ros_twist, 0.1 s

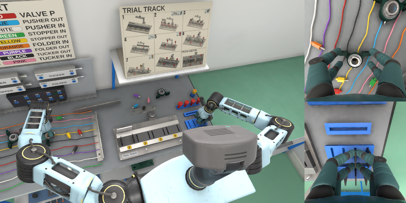R 394 -352 40, 0 0 -100, 0 -100 0, 0, tips 19 -6 130, 19 8 131, -19 7 131, -19 -7 130. L 506 495 55, -8 19 -98, 93 37 0, 64, tips 19 40 131, 19 -40 131, -19 -40 131, -19 40 131. Base. Camera -3 254 1107, 46 -29 -84, -30 -94 15

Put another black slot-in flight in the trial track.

right_twist: {linear: {x: 0.003, y: 0.003, z: 0.032}, angular: {x: 0.00, y: 0.00, z: 0.00}}
right_gripper: {position: 0.000}
right_thumb: {thumb_x: 0.000, thumb_y: 0.000, thumb_z: 0.000}
right_index: {index_x: 0.000, index_y: 0.000, index_z: 0.000}
right_middle: {middle_x: 0.000, middle_y: 0.000, middle_z: 0.000}
right_ring: {ring_x: 0.000, ring_y: 0.000, ring_z: 0.000}
left_twist: {linear: {x: 0.000, y: 0.000, z: 0.000}, angular: {x: 0.00, y: 0.00, z: 0.00}}
left_gripper: {position: 0.064}
left_thumb: {thumb_x: 0.000, thumb_y: 0.000, thumb_z: 0.000}
left_index: {index_x: 0.000, index_y: 0.000, index_z: 0.000}
left_middle: {middle_x: 0.000, middle_y: 0.000, middle_z: 0.000}
left_ring: {ring_x: 0.000, ring_y: 0.000, ring_z: 0.000}
cmd_vel: {linear: {x: 0.000, y: 0.000}, angular: {z: 0.00}}
